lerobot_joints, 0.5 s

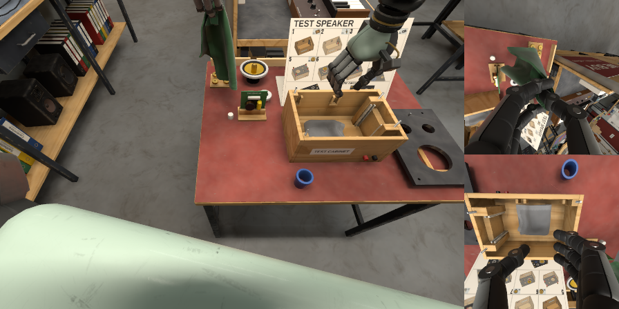R joints 125 20 -126 78 -75 36 34, 616 -179 1050, 1 0 -100, -32 95 0, 39, tips 0 -29 145, 23 28 146, 0 28 147, -23 27 146. L joints 129 30 -114 83 -70 10 -21, 711 211 1158, 51 -1 -86, 82 29 49, 0, tips 0 4 144, 23 10 141, 0 -11 149, -23 5 142. Torso joints 691. Base. Camera 123 16 1403, 52 12 -85, 23 -97 0
{"right_j1.pos": 125.4, "right_j2.pos": 19.7, "right_j3.pos": -125.7, "right_j4.pos": 78.5, "right_j5.pos": -74.8, "right_j6.pos": 36.4, "right_j7.pos": 34.4, "right_grip.pos": 31, "right_thumb_x.pos": 0.0, "right_thumb_y.pos": -29.3, "right_thumb_z.pos": 144.8, "right_index_x.pos": 23.0, "right_index_y.pos": 27.8, "right_index_z.pos": 146.5, "right_middle_x.pos": 0.0, "right_middle_y.pos": 27.8, "right_middle_z.pos": 147.1, "right_ring_x.pos": -23.0, "right_ring_y.pos": 27.5, "right_ring_z.pos": 146.4, "left_j1.pos": 128.9, "left_j2.pos": 30.3, "left_j3.pos": -114.4, "left_j4.pos": 82.6, "left_j5.pos": -70.2, "left_j6.pos": 9.6, "left_j7.pos": -20.7, "left_grip.pos": 0, "left_thumb_x.pos": 0.0, "left_thumb_y.pos": 3.9, "left_thumb_z.pos": 143.5, "left_index_x.pos": 23.0, "left_index_y.pos": 9.8, "left_index_z.pos": 141.2, "left_middle_x.pos": 0.0, "left_middle_y.pos": -11.3, "left_middle_z.pos": 148.5, "left_ring_x.pos": -23.0, "left_ring_y.pos": 4.8, "left_ring_z.pos": 142.0, "t1.pos": 691.1, "forward.pos": 0.0, "left.pos": 0.0, "turn_left.pos": 0.0}

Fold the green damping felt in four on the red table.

{"right_j1.pos": 127.1, "right_j2.pos": 24.6, "right_j3.pos": -122.1, "right_j4.pos": 86.0, "right_j5.pos": -72.7, "right_j6.pos": 34.3, "right_j7.pos": 35.3, "right_grip.pos": 31, "right_thumb_x.pos": 0.0, "right_thumb_y.pos": -29.8, "right_thumb_z.pos": 145.0, "right_index_x.pos": 23.0, "right_index_y.pos": 28.0, "right_index_z.pos": 146.2, "right_middle_x.pos": 0.0, "right_middle_y.pos": 27.7, "right_middle_z.pos": 147.2, "right_ring_x.pos": -23.0, "right_ring_y.pos": 27.9, "right_ring_z.pos": 146.5, "left_j1.pos": 131.7, "left_j2.pos": 31.5, "left_j3.pos": -113.4, "left_j4.pos": 82.3, "left_j5.pos": -71.4, "left_j6.pos": 11.3, "left_j7.pos": -24.5, "left_grip.pos": 0, "left_thumb_x.pos": 0.0, "left_thumb_y.pos": -13.0, "left_thumb_z.pos": 133.3, "left_index_x.pos": 23.0, "left_index_y.pos": 10.0, "left_index_z.pos": 140.9, "left_middle_x.pos": 0.0, "left_middle_y.pos": 6.4, "left_middle_z.pos": 141.7, "left_ring_x.pos": -23.0, "left_ring_y.pos": 5.0, "left_ring_z.pos": 141.6, "t1.pos": 691.1, "forward.pos": 0.0, "left.pos": 0.0, "turn_left.pos": 0.0}
